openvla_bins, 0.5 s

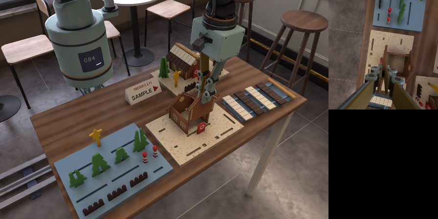R 131 -47 815, -5 74 67, -57 -57 59, 6. Base. Camera 723, -1 -71 -70

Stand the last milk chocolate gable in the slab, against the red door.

128 137 137 127 128 129 0 128 128 128
